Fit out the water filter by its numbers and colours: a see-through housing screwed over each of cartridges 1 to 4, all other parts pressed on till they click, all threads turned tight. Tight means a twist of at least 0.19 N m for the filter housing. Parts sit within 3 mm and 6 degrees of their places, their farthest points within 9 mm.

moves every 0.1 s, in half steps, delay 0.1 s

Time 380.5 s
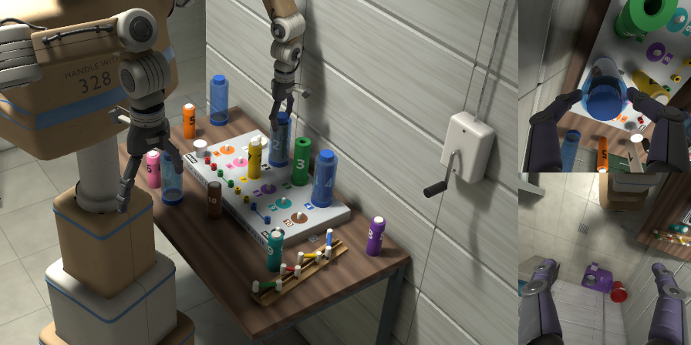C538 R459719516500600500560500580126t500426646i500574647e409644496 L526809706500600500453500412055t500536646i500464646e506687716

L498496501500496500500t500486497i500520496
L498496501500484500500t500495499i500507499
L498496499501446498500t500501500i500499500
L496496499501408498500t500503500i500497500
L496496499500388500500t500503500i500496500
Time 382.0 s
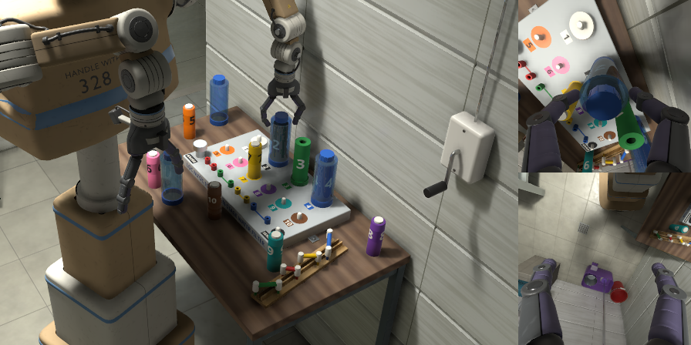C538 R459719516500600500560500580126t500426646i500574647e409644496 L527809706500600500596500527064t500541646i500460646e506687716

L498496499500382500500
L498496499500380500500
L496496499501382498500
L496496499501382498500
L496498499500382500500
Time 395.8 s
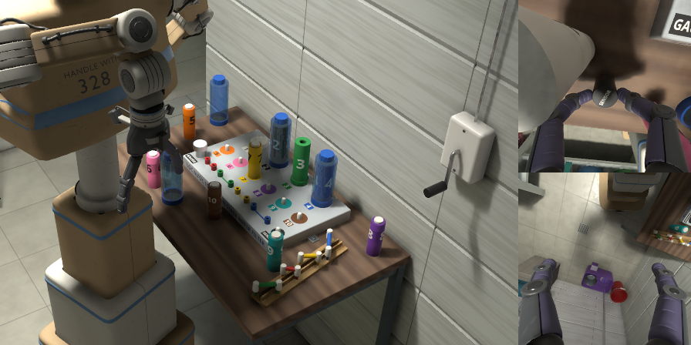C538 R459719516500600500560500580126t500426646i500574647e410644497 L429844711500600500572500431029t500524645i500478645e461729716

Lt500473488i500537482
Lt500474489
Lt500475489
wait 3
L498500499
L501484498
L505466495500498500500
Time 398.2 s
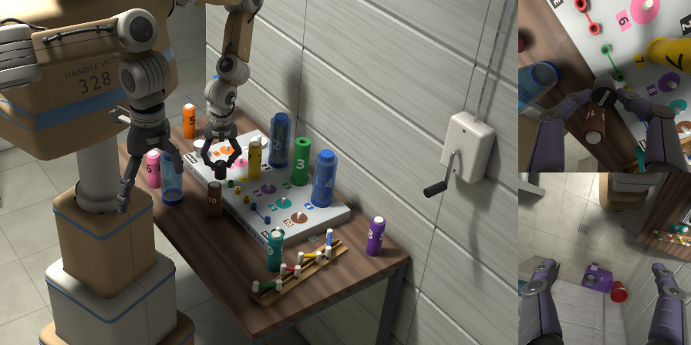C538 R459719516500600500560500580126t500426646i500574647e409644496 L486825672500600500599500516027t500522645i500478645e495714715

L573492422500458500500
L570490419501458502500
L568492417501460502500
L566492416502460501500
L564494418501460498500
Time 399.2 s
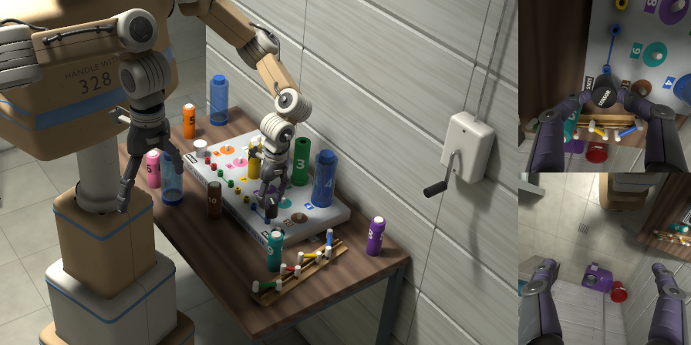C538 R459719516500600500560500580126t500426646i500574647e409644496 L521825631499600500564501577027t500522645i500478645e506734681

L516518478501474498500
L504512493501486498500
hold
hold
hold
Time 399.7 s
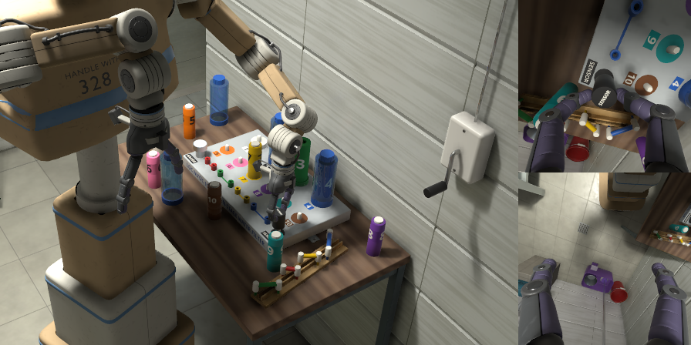C538 R459719516500600500560500580126t500426646i500574647e409644496 L525828626500600500551500586027t500522645i500478645e506737673

L499506498t500470486i500542477
L499518498t500462478i500552464
L498524499t500461477i500553462
L499526502t500461476i500553461
L498526499
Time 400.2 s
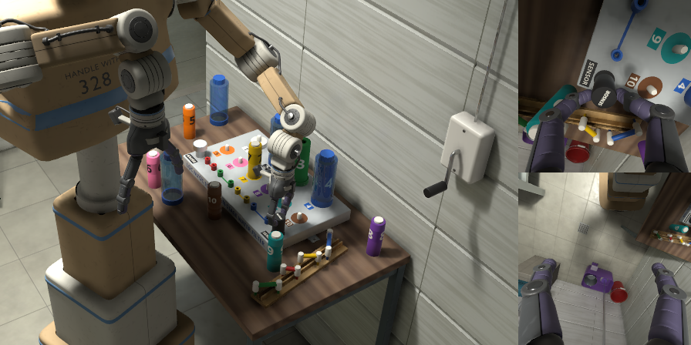C538 R459719516500600500560500580126t500426646i500574647e409644496 L525833626500600500551500586026t500521645i500478645e506737672

L498526499
L498524499t500462477
L498530499
L500530500
L502500501i500553464
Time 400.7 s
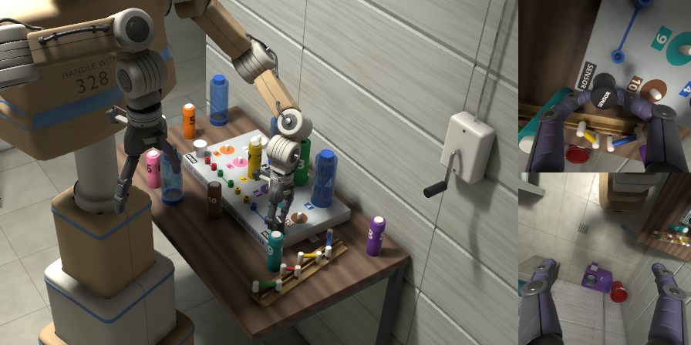C538 R458719515500600500560500580126t500426646i500574647e410644496 L525836626500600500552500586026t500521643i500478643e505738670

L504500501
L504504501
hold
hold
hold
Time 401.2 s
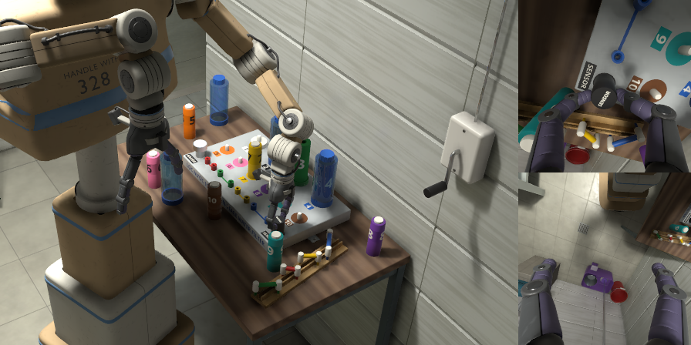C538 R459719515500600500560500580126t500426646i500574647e410644497 L525835626500600500552500586026t500521644i500478644e505738670

hold
L506502502499498498500
hold
hold
L506500502501500498500
L506498502
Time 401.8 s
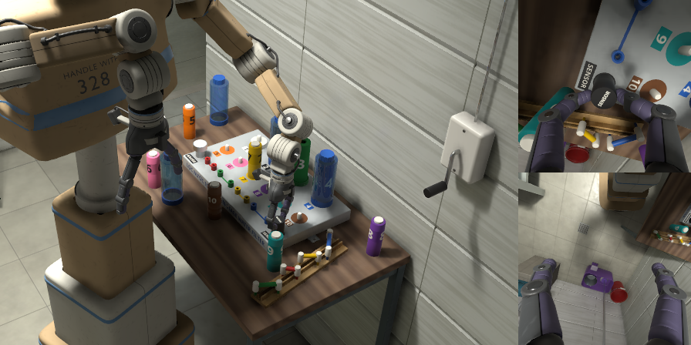C538 R459719515500600500560500580126t500426646i500574647e410644496 L525835626500600500551500586026t500521644i500478644e505738671

hold
hold
hold
L506478502t500466482i500549469
L506462502t500468484i500546473
L506462500t500470486i500544475
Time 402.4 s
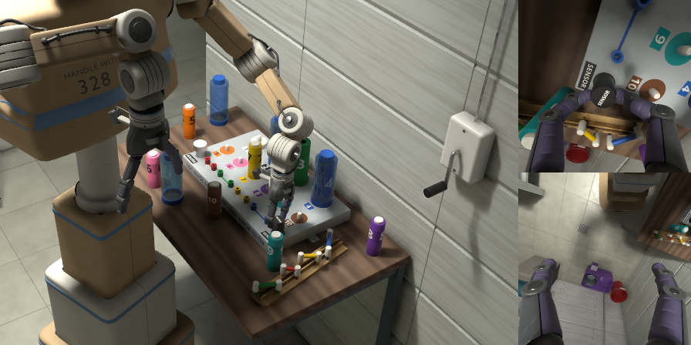C538 R459719515500600500560500580126t500426646i500574647e409644496 L526834626500600500551500586026t500520644i500477645e505738671

Lt500472487i500542477
Lt500473488i500541479
L498496501t500473488i500540480
Lt500474489i500539481
Li500538481
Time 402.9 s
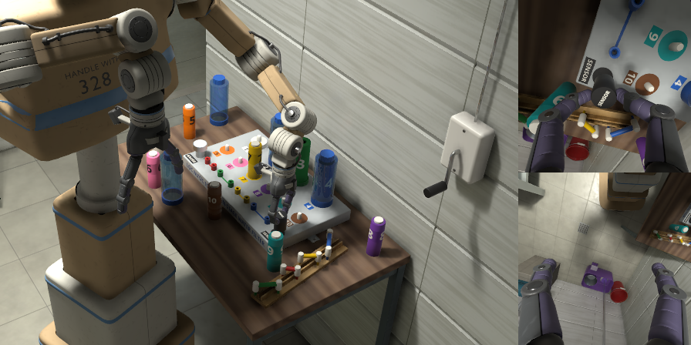C538 R459719516500600500560500580126t500426646i500574647e409644496 L526830626501600500551500586027t500521645i500477645e506737673

hold
L496498501i500537482
Lt500475489
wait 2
L496496501
L494494500498500499500
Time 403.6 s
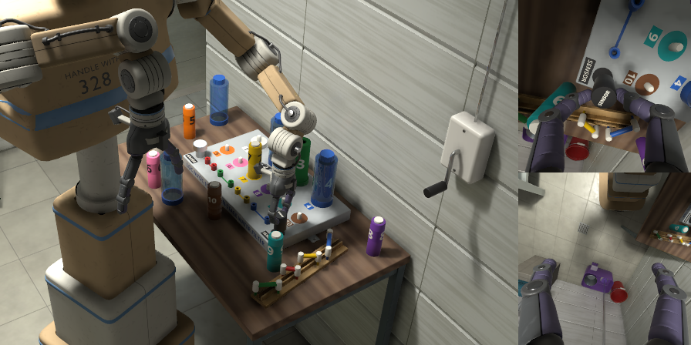C538 R459719516500600500560500580126t500426646i500574647e409644496 L526830626501600500551500586027t500521645i500478645e506737673

L494494500
L494494500498500499500
L496500499
L496506499
L498516499
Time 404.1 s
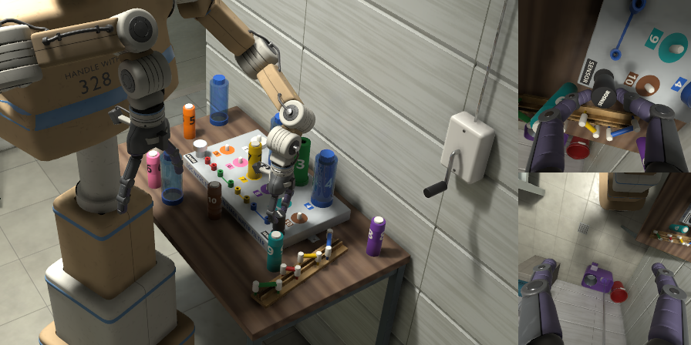C538 R459719516500600500560500580126t500426646i500574647e409644496 L525830626501600499551501586027t500521645i500478645e505737674

L498522501
L498522499
L498514501
L498506501
L498504501
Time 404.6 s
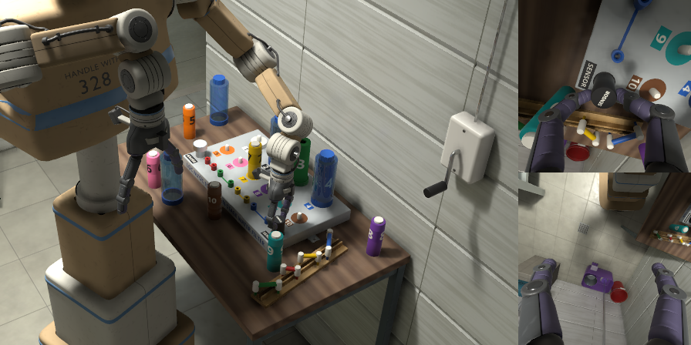C538 R459719516500600500560500580126t500426646i500574647e409644496 L525835626501600499551501586027t500521645i500477645e505738672

hold
hold
L498510501t500470485i500542477
L498516501t500462478i500552465
L498520501t500461477i500553463
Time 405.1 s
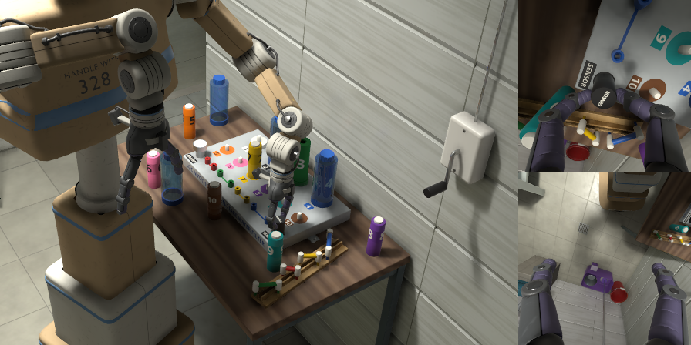C538 R459719515500600500560500580126t500426646i500574647e409644496 L525835626501600499551501586027t500521645i500477645e505738672

L498524499t500462477i500553462
L498524499
Li500553463
L498506501i500553464
L498492501
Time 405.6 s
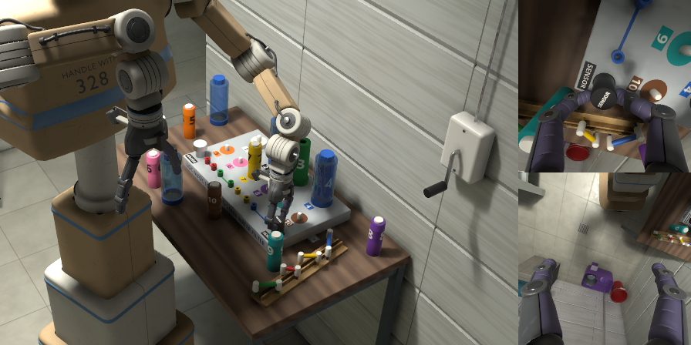C538 R458719515500600500560500580126t500426646i500574647e410644497 L525836626501600499551500586026t500520644i500478644e504738671

L499490502
hold
hold
hold
L500496500t500470485i500544475
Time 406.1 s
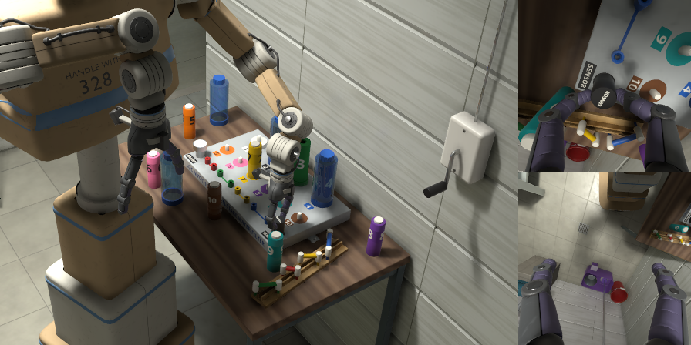C538 R459719516500600500560500580126t500426646i500574647e409644496 L525835626500600498551501586026t500521644i500478645e504738672

L500498500500500500500t500489496i500517494
L498496499t500501500i500499500
L498494499t500503500i500497500
L498490499t500503500
L499484502500498500500i500499500
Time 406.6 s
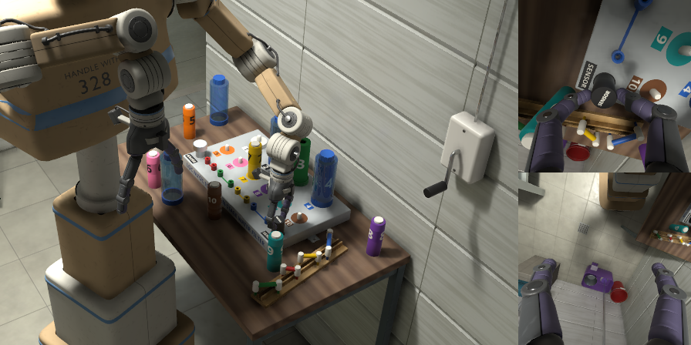C538 R459719516500600500560500580126t500426646i500574647e409644496 L525835626500600498551501586031t500524644i500475645e505738672

L499474504500484500500
L498468508502470499500
L499466510502464499500
L500466515502462501500t500502501i500499501
L501468519500462500500t500503501i500498501
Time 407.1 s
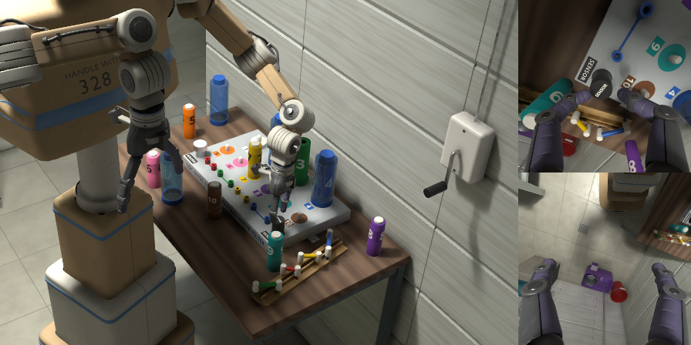C538 R459719516500600500560500580126t500426646i500574647e409644496 L526829627501600499536500593034t500525644i500474645e504738675

L502470521500462500500t500504501i500498501
L504476522502462501500t500503501i500498501
L505480520501462502500
L502490515501468502500
L499498510500476500500
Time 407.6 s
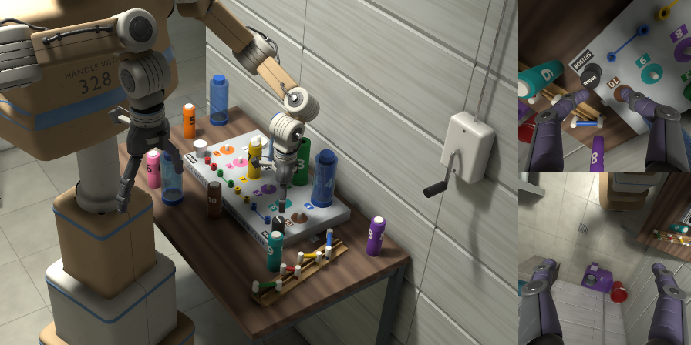C538 R459719516500600500560500580126t500426646i500574647e409644496 L527823632501600500503500600041t500529646i500471647e504737679

L496502505500486500500
L498498501
hold
hold
hold
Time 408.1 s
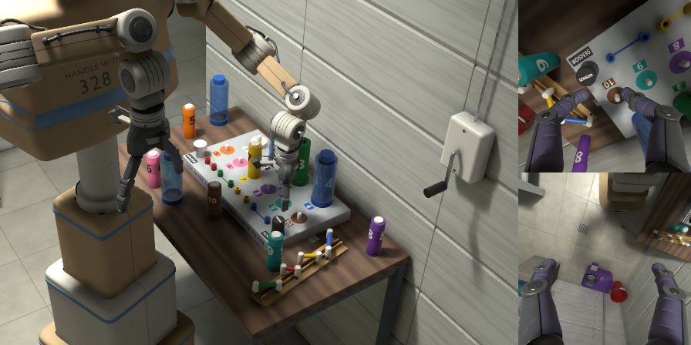C538 R459719516500600500560500580126t500426646i500574647e409644496 L527823634500600500491500600042t500530646i500471647e503737680

B504498500
B512495500
B522491500
B530488500
B535485500
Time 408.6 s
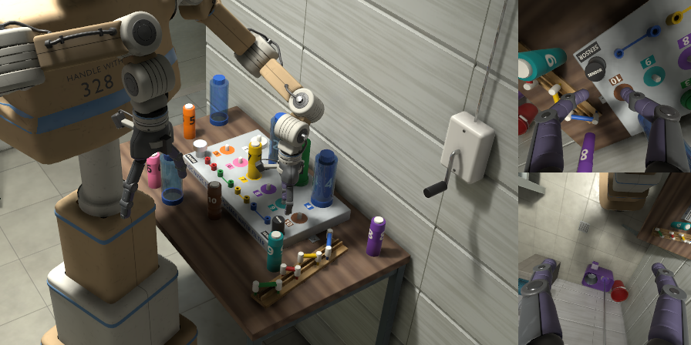C538 R462719511500600500560500580126t500426646i500574647e412644492 L530823628500600500491500600042t500530646i500471647e506737675

B539484500
B540483500
B539484500
B536485500
B530488500
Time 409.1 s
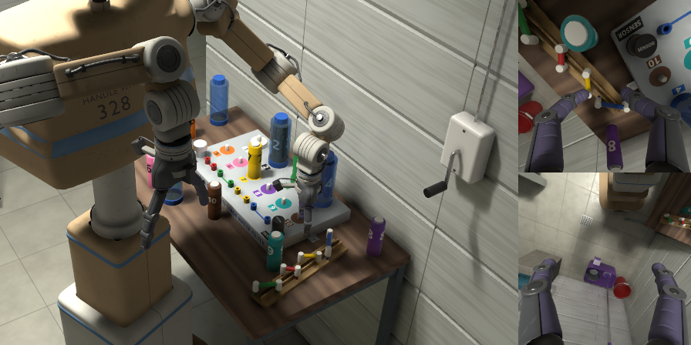C538 R473719491500600500560500580126t500426646i500574647e422644474 L541823609500600500491500600042t500530646i500471647e517737657

B523491500
B514494500
hold
hold
hold
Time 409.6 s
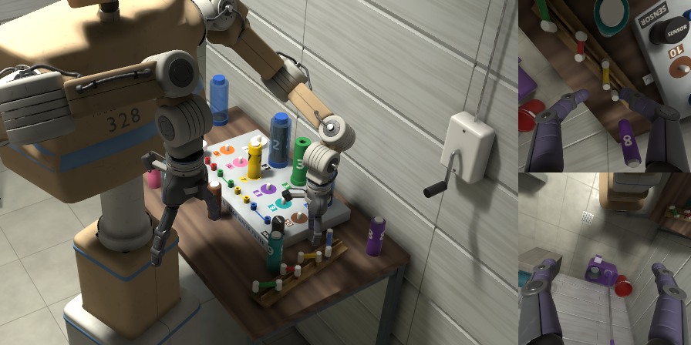C538 R477719484500600500560500580126t500426646i500574647e428644465 L546823602500600500491500600042t500530646i500471647e522737648

hold
hold
hold
hold
hold
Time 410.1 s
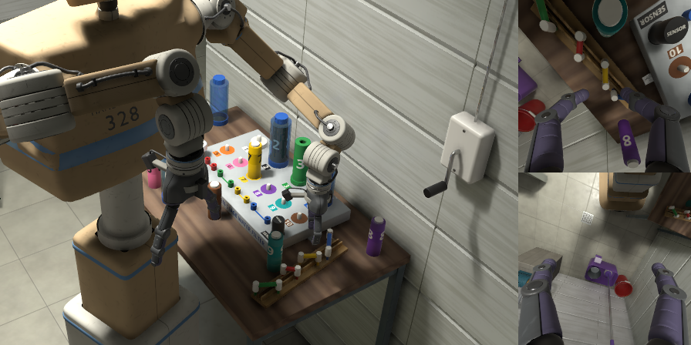C538 R478719484500600500560500580126t500426646i500574647e428644465 L546823602500600500491500600042t500530646i500471647e522737648

hold
hold
hold
R496506499e504510501 L498504499e504506495
R496522499e504526501 L498520499e505520497
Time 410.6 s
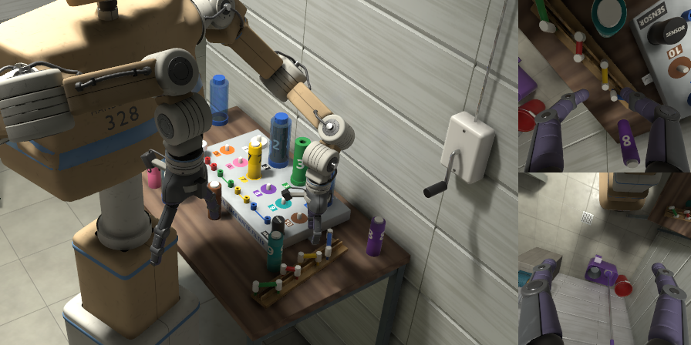C538 R477719484500600500560500580126t500426646i500574647e428644465 L546823602500600500491500600042t500530646i500471647e522737648

R496536501e504540501 L498536501e507534498
R496542501e502546501 L496542501e507540498
R496538501e501542502 L496536501e507538498
R496524501e501528502 L496522499e507526498
hold
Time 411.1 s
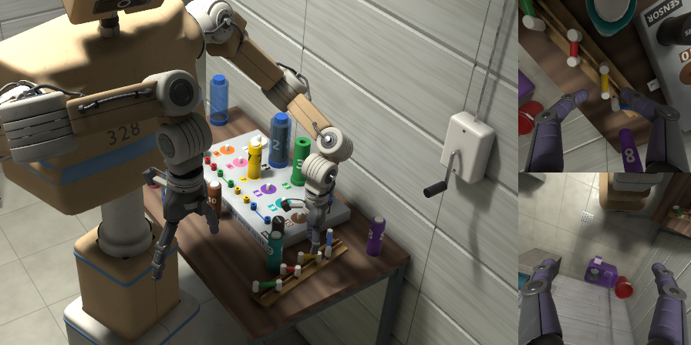C538 R477729484500600500560500580126t500426646i500574647e428653465 L546833602500600500491500600042t500530646i500471647e523745648

hold
hold
hold
hold
L499506502t500495500i500505500
L499516502
